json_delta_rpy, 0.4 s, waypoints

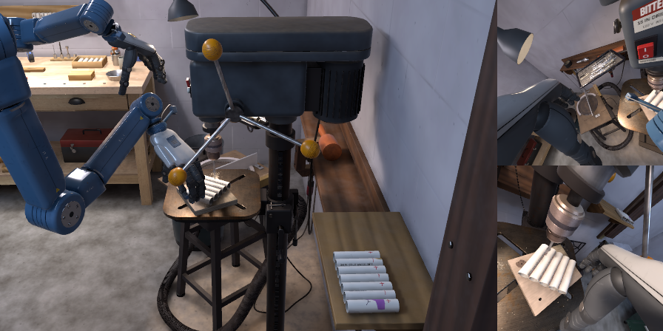R 594 -201 77, -1 5 -100, 14 -99 -5, 129, tips 21 -9 176, 30 142 178, 6 141 178, -18 142 173, -38 137 151. L 659 65 341, 0 0 -100, -100 0 0, 136, tips 21 16 175, 30 -149 177, 6 -149 178, -18 -150 173, -40 -147 146. Camera -268 -1356 934, 62 62 -48, 70 -71 -1

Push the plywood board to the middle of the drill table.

{"right": {"position": {"x": -34.5, "y": 23.0, "z": -40.1}, "rotation": {"roll": 2.1, "pitch": 6.1, "yaw": -2.1}, "thumb": {"thumb_x": 0.1, "thumb_y": 0.1, "thumb_z": 0.0}, "index": {"index_x": -0.1, "index_y": -0.1, "index_z": 0.0}, "middle": {"middle_x": 0.0, "middle_y": 0.1, "middle_z": 0.0}, "ring": {"ring_x": 0.0, "ring_y": 0.2, "ring_z": 0.0}, "little": {"little_x": -1.1, "little_y": 5.1, "little_z": -2.7}}, "left": {"position": {"x": 0.2, "y": 1.6, "z": 0.0}, "rotation": {"roll": 0.0, "pitch": -0.1, "yaw": 0.0}}}
